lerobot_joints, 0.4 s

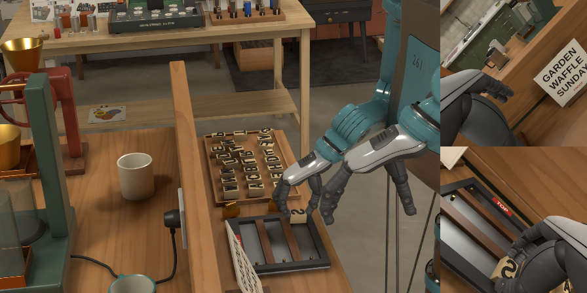R joints -3 12 -41 117 -27 -79 52, 349 -102 41, 7 -1 -100, 98 -18 7, 31, tips 15 24 124, 21 70 125, 4 70 126. L joints 52 84 -43 126 74 -65 28, 415 341 312, 0 0 -100, -97 26 0, 96, tips 15 12 123, 21 -106 124, 4 -106 125. Torso joints 444. Base. Camera 834 1122 853, -23 -87 -44, -96 28 -5
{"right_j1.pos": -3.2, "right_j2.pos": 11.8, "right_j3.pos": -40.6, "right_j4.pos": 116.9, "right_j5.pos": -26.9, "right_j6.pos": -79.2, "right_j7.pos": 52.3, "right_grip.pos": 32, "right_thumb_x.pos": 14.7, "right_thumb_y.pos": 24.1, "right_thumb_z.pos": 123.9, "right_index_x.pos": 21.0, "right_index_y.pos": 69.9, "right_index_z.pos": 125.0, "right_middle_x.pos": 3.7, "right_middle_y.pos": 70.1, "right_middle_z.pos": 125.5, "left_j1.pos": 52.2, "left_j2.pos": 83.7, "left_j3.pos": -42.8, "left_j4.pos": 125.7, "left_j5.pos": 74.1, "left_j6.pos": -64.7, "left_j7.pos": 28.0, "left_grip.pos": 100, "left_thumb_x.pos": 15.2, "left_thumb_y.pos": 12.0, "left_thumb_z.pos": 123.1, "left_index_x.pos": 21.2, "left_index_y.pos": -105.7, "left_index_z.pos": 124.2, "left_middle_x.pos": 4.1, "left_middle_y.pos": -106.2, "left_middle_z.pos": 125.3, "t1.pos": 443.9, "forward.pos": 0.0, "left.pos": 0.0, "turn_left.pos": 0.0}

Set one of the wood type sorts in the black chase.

{"right_j1.pos": -1.0, "right_j2.pos": 12.2, "right_j3.pos": -39.6, "right_j4.pos": 115.2, "right_j5.pos": -21.7, "right_j6.pos": -81.0, "right_j7.pos": 51.3, "right_grip.pos": 17, "right_thumb_x.pos": 15.5, "right_thumb_y.pos": 38.7, "right_thumb_z.pos": 120.1, "right_index_x.pos": 20.4, "right_index_y.pos": 60.5, "right_index_z.pos": 122.9, "right_middle_x.pos": 4.0, "right_middle_y.pos": 63.6, "right_middle_z.pos": 123.1, "left_j1.pos": 52.3, "left_j2.pos": 83.6, "left_j3.pos": -42.8, "left_j4.pos": 125.6, "left_j5.pos": 74.1, "left_j6.pos": -64.9, "left_j7.pos": 28.0, "left_grip.pos": 100, "left_thumb_x.pos": 15.2, "left_thumb_y.pos": 12.0, "left_thumb_z.pos": 123.1, "left_index_x.pos": 21.2, "left_index_y.pos": -105.7, "left_index_z.pos": 124.2, "left_middle_x.pos": 4.1, "left_middle_y.pos": -106.2, "left_middle_z.pos": 125.3, "t1.pos": 443.9, "forward.pos": -0.1, "left.pos": -0.1, "turn_left.pos": 0.0}
